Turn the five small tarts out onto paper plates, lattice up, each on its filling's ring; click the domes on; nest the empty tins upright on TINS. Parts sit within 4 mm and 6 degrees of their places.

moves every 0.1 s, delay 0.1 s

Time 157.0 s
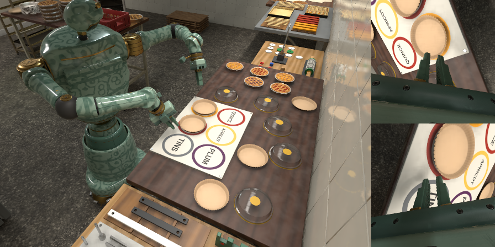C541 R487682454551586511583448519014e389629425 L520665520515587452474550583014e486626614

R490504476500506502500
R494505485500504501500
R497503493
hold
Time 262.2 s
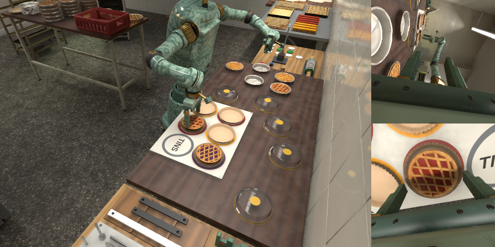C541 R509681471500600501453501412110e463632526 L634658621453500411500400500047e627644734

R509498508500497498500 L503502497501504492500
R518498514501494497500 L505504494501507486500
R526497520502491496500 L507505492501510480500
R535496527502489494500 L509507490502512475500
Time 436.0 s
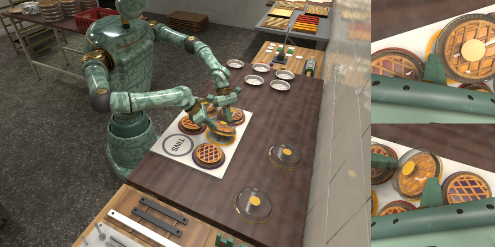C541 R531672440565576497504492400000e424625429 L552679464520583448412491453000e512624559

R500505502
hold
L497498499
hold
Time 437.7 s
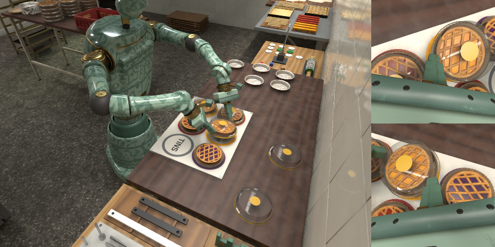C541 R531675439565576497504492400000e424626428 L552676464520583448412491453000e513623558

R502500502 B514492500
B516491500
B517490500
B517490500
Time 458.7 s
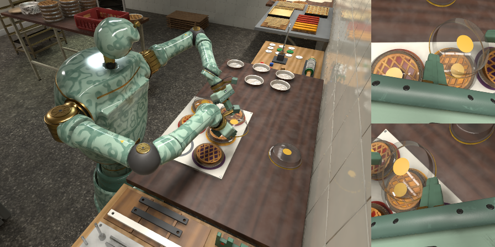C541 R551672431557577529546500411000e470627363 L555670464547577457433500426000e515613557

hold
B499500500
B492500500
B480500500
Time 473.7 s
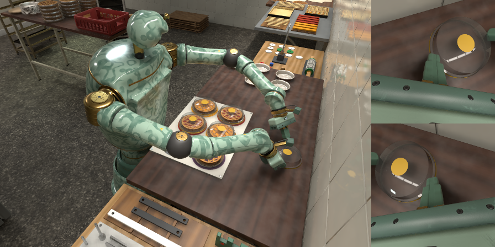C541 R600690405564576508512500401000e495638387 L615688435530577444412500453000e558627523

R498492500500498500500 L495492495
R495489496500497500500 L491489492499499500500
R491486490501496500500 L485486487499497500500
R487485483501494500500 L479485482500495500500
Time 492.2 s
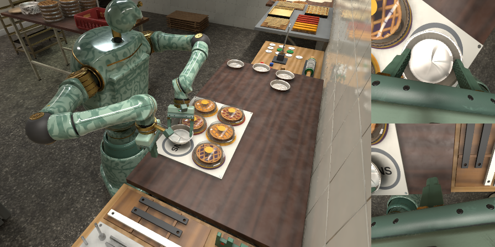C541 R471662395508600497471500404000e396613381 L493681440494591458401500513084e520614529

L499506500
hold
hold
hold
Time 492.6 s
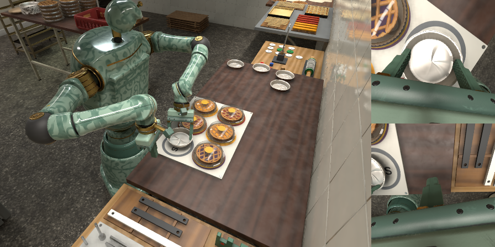C541 R471662395508600497471500404000e396613381 L493683440494591458401500513084e520615529

L497501496
L495503491
L494505489
L495507491
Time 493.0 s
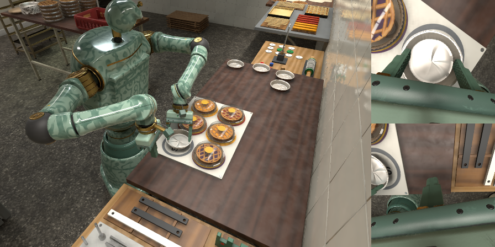C541 R471662395508600497471500404000e396613381 L491685436494591458401500513084e518616526

L497506495
L498504499
L499502500
hold
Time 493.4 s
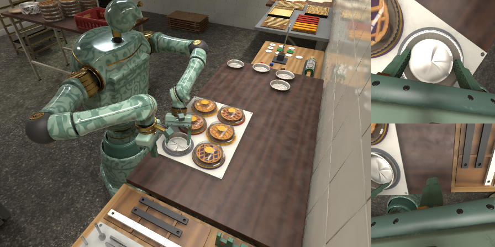C541 R471662395508600497471500404000e396613381 L490687435494591458401500513084e517617524

hold
L500501500500501499490
L500501500500501499490
L500501501500500500490
L499500501500500500494
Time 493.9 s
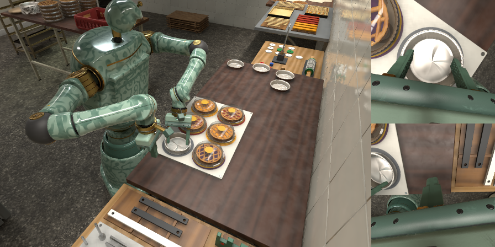C541 R471662395508600497471500404000e396613381 L490687435494591458401500514074e517618524

hold
L499499500
L500499500
hold
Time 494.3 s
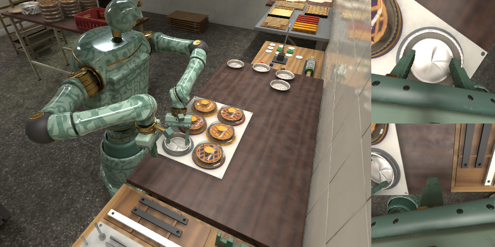C541 R471662395508600497471500404000e396613381 L490687435494591458401500514068e517617524

hold
hold
R499499501500500500540 L500495501
R500500502500500500540 L500490502500499500500
R505500506500499499540 L501482505501498500500
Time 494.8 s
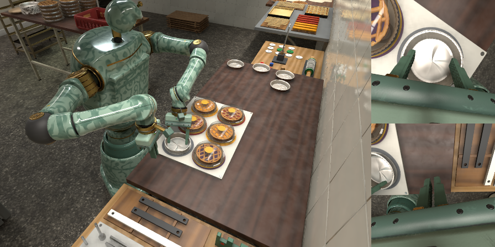C541 R471662395508600497471500404037e396613381 L490685435494591458401500514068e517616525

R512501511500497498531 L504474508501498500500
R523502520500495497500 L507465514501496501500
R532504529500493496500 L510460520502494501500
R540506537500491495500 L514462526502493501500
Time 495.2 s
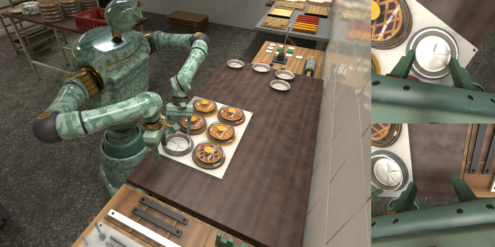C541 R480664403512599498478501403068e405613381 L493671441496591459400499508068e519607531

R545506542501490494500 L516468532503491501500
R548506545501490494500e548501513 L519478539504489502500
R549506545501490493500e548500517 L522486544504488502500
R549507545500490493500 L524492548504487502500
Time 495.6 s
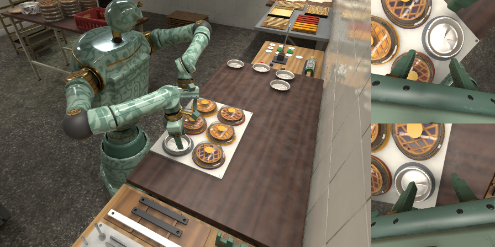C541 R501667421521598501493503400068e426613387 L502661457500593463400497492068e523599546

R548506545500490493500 L524494549505487502500
R548506545501489493500 L524496550506486502500e502492542
R548506544501489493500 L525497551505486502500e499492543
R548506544500490493500 L525498551505486502500
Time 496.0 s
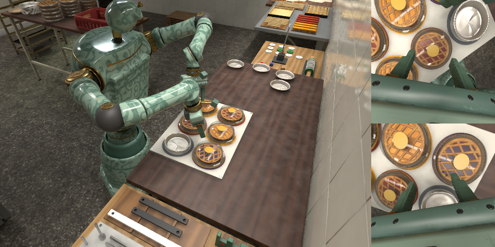C541 R522670440529596505509503400068e445616398 L513659478504595470404496472068e524596565

R548506544500490493500 L525499551505486502500
R546506543500490493500 L525501551505486502500
R544506540500491493500 L525503550505486502500
R537504534501492494500 L525504551506486502500
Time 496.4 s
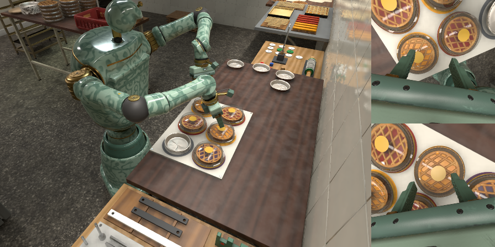C541 R543673458536593510523501403068e461620415 L524659499507597477412495452068e522597584

R529503527501494495500 L525504551506486502500
R520502517500496496500 L524505550505486502500
R513501510499497497500 L524505550505486502500e487505531
R506500505 L524504550505486502500
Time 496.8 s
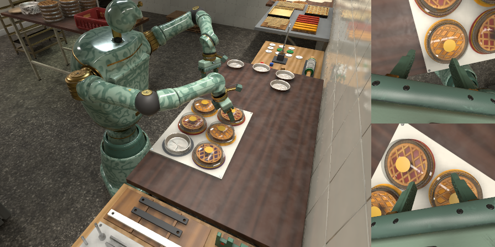C541 R553674467540591513531500405068e467622425 L535661521508599485424496435068e517600600

L522503548505487501500
L519502542505489501500
L516501534504491501500
L512501524503493501500
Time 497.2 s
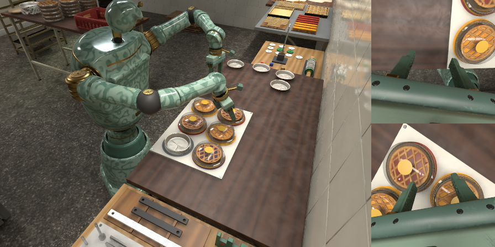C541 R553674467540591513531500405068e467623425 L544662538508599492436499423068e512603610

L507501515502495501500
L503500507502498500500
hold
hold
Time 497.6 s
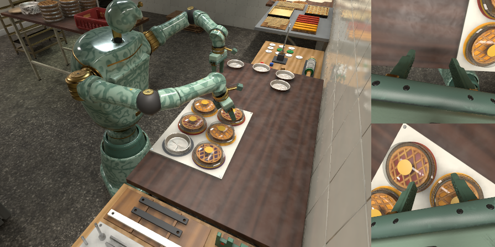C541 R553674467540591513531500405068e467623425 L546662542507600495439500421068e512604611

hold
hold
B501503500
B502509500
B504516500
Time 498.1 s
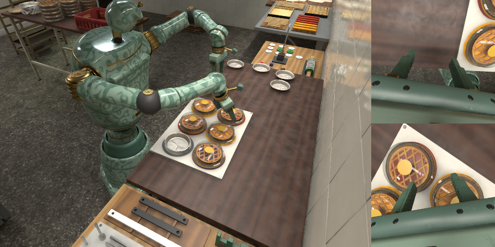C541 R553674467540591513531500405068e468623427 L547662542507600495439501421068e513604612

B506522499
B508528499
B509534499
L500500501 B510540499
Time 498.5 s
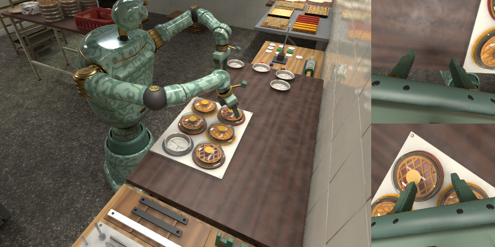C541 R561674475540591513531500405068e476623436 L554662550507600495439500421068e521604621

B512545499
B514550499
B515555499
B515559499
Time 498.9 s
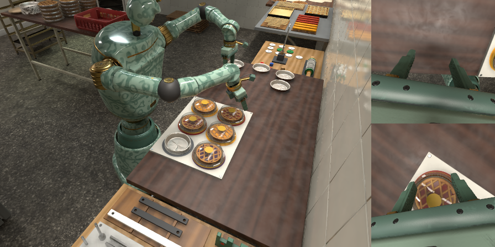C541 R575674490540591513530500405068e491623452 L568662565507600495439500421068e537604637

B516562499
B517564499
B518566499
B518568499
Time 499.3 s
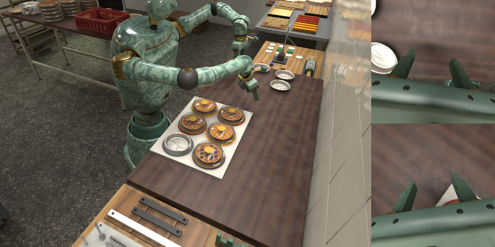C541 R594674511540591512530500405068e510623473 L587662586507600495439500421068e556604658

B518570499
B519571498
B519570498
B519569499
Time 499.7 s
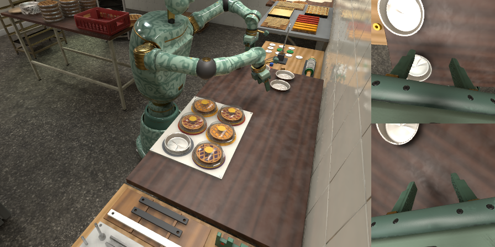C541 R615674534540591512530500404068e531623496 L609662609507600495438500421068e578604681

B518568499
B517566499
B517563499
B516560499
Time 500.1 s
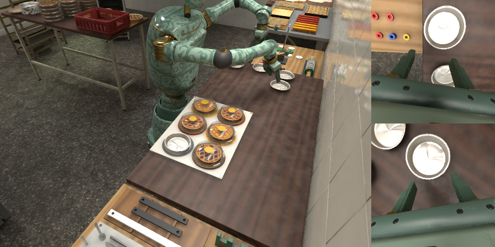C541 R635674556540591512529500404068e551623518 L630662631507600495438500422068e599604702

B515557498
B514553499
B513548499
R499499499 B511543499
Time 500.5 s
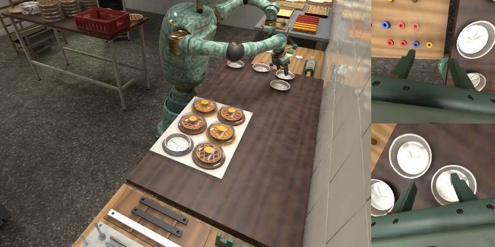C541 R652674574540591512529500404068e567623535 L647662649507600495438500422068e616604720

B510538499
B509532500
B507526500
B505519500
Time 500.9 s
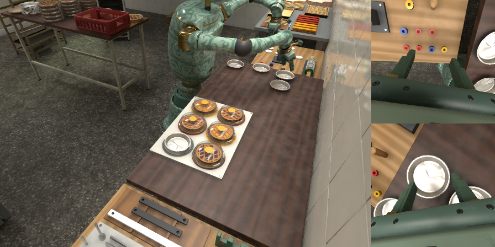C541 R664674585540591512529500404068e578623546 L658662660507600495438500422068e626604730

B503513499
B502507500
hold
hold
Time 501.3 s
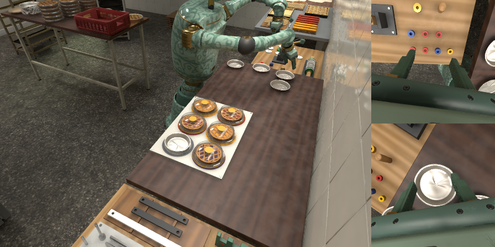C541 R667674589540591512529500404068e580623549 L662662664507600495437500422068e629604733

hold
hold
hold
R499506500
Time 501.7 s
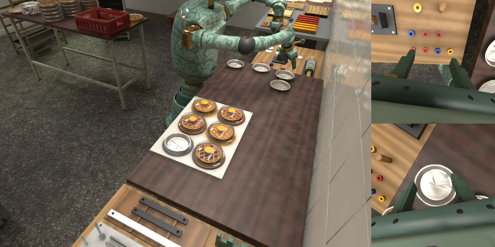C541 R667674588541591512529500404068e580623549 L662662664507600495437500422068e629604733

R497514500
R496522500500499500500
R495527501
R496527501
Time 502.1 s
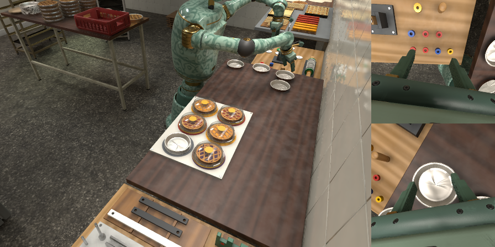C541 R666681588540591512530500404068e580628548 L662662663507600495437500422068e629604733

R497525500500500500508
R498518500
R499511500500500500514
hold
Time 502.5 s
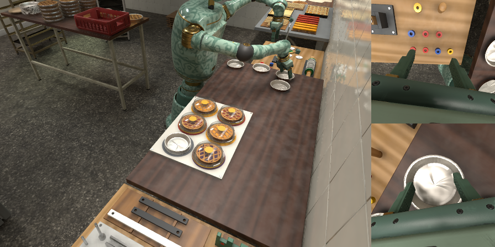C541 R665691589540591512530500405085e579632548 L662662663507600495437500422068e629604733

hold
R498500500
R498496500
R498487500
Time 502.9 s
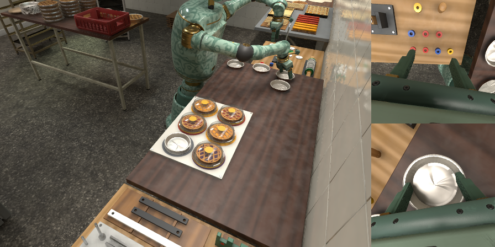C541 R665691588541591512530499405085e579632547 L662662664507600495438500422068e629604733

R497478499
R495471497500501500500
R493467494500503500500
R488468489501505500500
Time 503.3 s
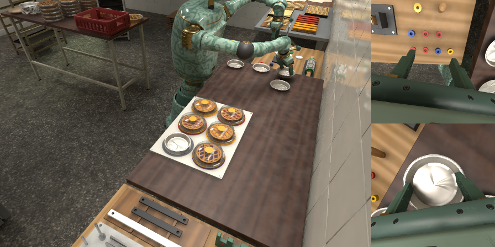C541 R663681587541591512529499404085e578625544 L662662663507600495437500422068e629604733

R481473482501507500500
R472481473500510500500
R464488465500513500500
R458493460500516501500
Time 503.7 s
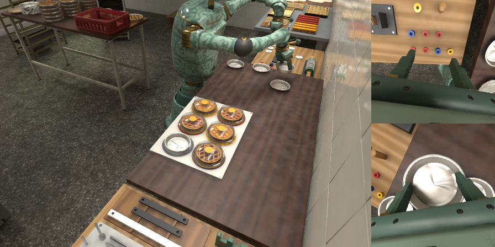C541 R654671578542590507516500401085e568619532 L662662664507600495437500422068e629604733

R454497457500518501500
R453498455500518501500
R452498454500518501500
R452498454500518501500
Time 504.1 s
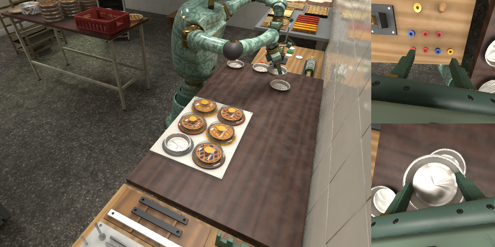C541 R634669560543590496490500401085e550616517 L662662664507600495437500422068e629604733

R452499455500518501500
R452499455500518501500
R452498454499518501500
R451498454499518501500
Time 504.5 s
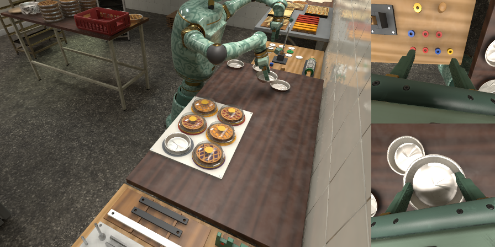C541 R613668541540590485464501407085e528616507 L662662663507600495437500422068e629604733

R451499455500519501500
R451498454500519501500
R451498454500518501500
R451500455499518501500
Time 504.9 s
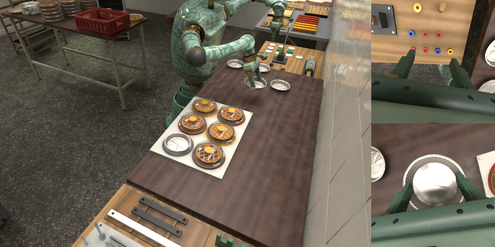C541 R592667522534591475440501420085e504619505 L662662663507600495437500422068e629604733

R451500455499519500500
R451501454500519500500
R450502454500518501500
R450502454499518501500
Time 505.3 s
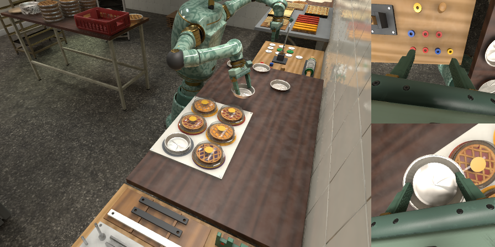C541 R571667503527591467421501439085e483623510 L662662663507600495437500422068e629604733

R450502455499519501500
R450502455500519501500e467510516
R450502455500518501500e472511516 Le501502500
R450502455500518500500e476510515
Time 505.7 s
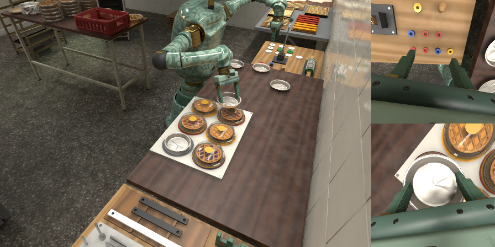C541 R549668484516591461407501462085e468628517 L662662664507600495437500422068e629605733

R449502455499519500500e480507514
R448503456499519501500e485505511
R449503456500519501500e489503508
R450502456500518501500e493502505
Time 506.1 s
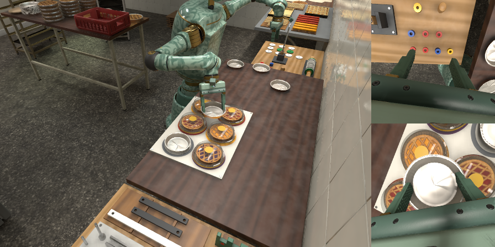C541 R528669466505591458401501489085e461630522 L662662663507600495437500422068e629604733

R450503457499518501500e497501503
R454505460499517500500
R459508464500515500500
R467510472500512501500
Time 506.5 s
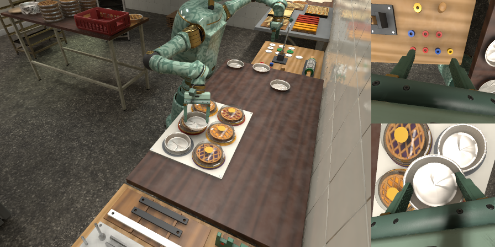C541 R508671448495591459401501514085e461630522 L662662663507600495437500422068e629605733

R476512480499509501500
R486511488499505501500
R493508494499502500500
R497504498499501500500
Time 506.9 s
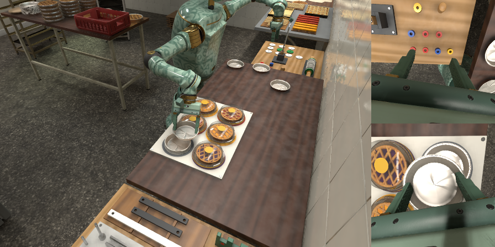C541 R499676441490591460403500525085e461630521 L662662663507600495437500422068e629604733

hold
hold
R492501496
R485503491e500504501 Le500500500
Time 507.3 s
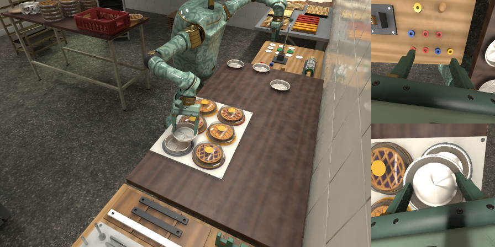C541 R498677441489591459403500525085e461630522 L662662663507600495437500422068e629604733

R481509489e501506500
R482515489
R488518493
R495519497
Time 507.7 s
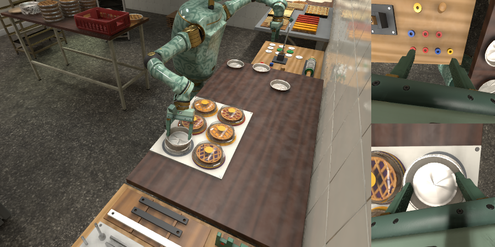C541 R491682436489591459403500526085e461632522 L661662663507600495437500422068e629604733

R499514500
R500507500
hold
hold
